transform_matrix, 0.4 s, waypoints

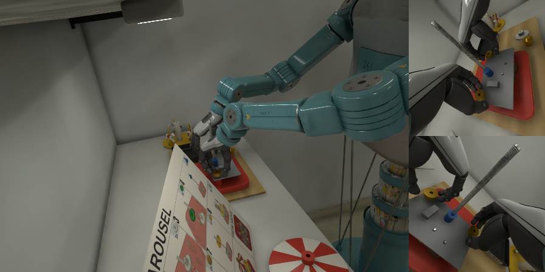R 596 -134 882, 0 0 -100, 99 15 0, 31, tips 15 24 124, 24 69 126, 6 70 125. L 580 -11 883, -1 1 -100, -77 64 1, 30, tips 15 -23 125, 24 -68 125, 7 -69 125. Base. Camera 624 678 1338, -3 -90 -44, -99 9 -13
right matrix: -0.148 0.989 -0.004 0.596 0.989 0.148 0.001 -0.134 0.002 -0.004 -1.000 0.882; gripper: 0.031; thumb: 0.015 0.024 0.124; index: 0.024 0.069 0.126; middle: 0.006 0.070 0.125
left matrix: -0.643 -0.766 -0.006 0.580 -0.766 0.643 0.012 -0.011 -0.006 0.012 -1.000 0.883; gripper: 0.030; thumb: 0.015 -0.023 0.125; index: 0.024 -0.068 0.125; middle: 0.007 -0.069 0.125
base: 0.000 0.000 0.000

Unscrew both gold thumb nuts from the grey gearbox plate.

right matrix: 0.293 0.956 0.000 0.596 0.956 -0.293 -0.005 -0.134 -0.005 0.001 -1.000 0.881; thumb: 0.015 0.024 0.125
left matrix: -0.908 -0.419 0.002 0.582 -0.419 0.908 0.000 -0.011 -0.001 -0.001 -1.000 0.885; thumb: 0.016 -0.023 0.125
